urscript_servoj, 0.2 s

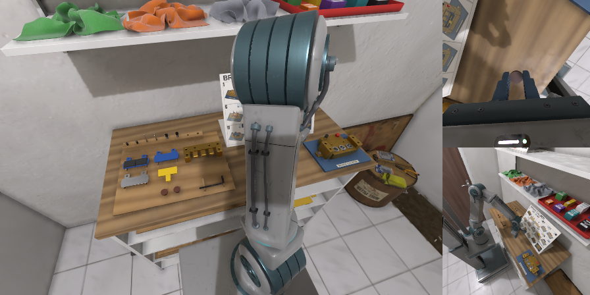R joints -17 17 -58 123 19 50 6, 377 -214 88, 0 0 -100, -86 -52 0, 22. Torso joints 462. Base. Head -15 49. Camera -1 130 611, 64 -17 -75, -26 -96 0
servoj([-0.3006, 0.2888, -1.0190, 2.1485, 0.3250, 0.8680, 0.1118])
rq_move(203)
set_torso([0.462])
set_base([0.000, 0.000, 0.0000])
set_head([-0.2658, 0.8477])

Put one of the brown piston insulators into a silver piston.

servoj([-0.1377, 0.3832, -1.0189, 2.0439, 0.4004, 0.9276, 0.0968])
rq_move(255)
set_base([0.000, 0.000, 0.0001])
set_head([-0.2632, 0.8482])
